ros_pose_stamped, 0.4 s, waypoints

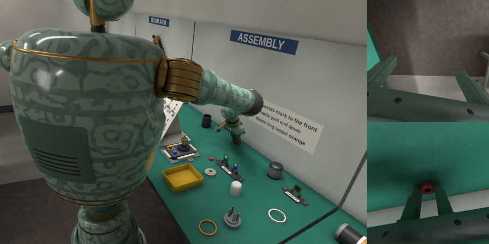R 577 -439 15, 29 -29 -91, 71 70 0, 25. L 401 400 180, 0 1 -100, -42 91 1, 110. Base. Camera -535 -384 623, 88 19 -44, 25 -97 8
right_pose: {position: {x: 0.5768, y: -0.4387, z: 0.0155}, orientation: {x: 0.378, y: 0.902, z: -0.079, w: 0.192}}
right_gripper: {position: 0.0245}
left_pose: {position: {x: 0.4010, y: 0.4002, z: 0.1803}, orientation: {x: -0.213, y: 0.977, z: 0.003, w: 0.000}}
left_gripper: {position: 0.1100}
base: {forward: 0.0000, left: 0.0000, turn_left: 0.000}

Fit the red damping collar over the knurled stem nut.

right_pose: {position: {x: 0.5586, y: -0.3781, z: 0.0973}, orientation: {x: 0.199, y: 0.958, z: -0.042, w: 0.203}}
right_gripper: {position: 0.0209}
left_pose: {position: {x: 0.4007, y: 0.4003, z: 0.1804}, orientation: {x: -0.213, y: 0.977, z: 0.003, w: 0.000}}
